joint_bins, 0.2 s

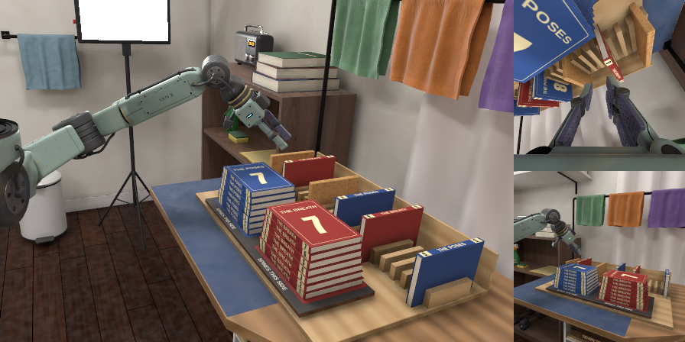R joints -67 86 63 92 -79 -72 10, 876 181 198, 69 -16 -71, 45 86 24, 23. Torso joints 603. Base. Camera 339 -748 526, 42 83 -36, 90 -43 5

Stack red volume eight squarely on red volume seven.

141 134 133 107 132 124 106 48 128 128 128 128
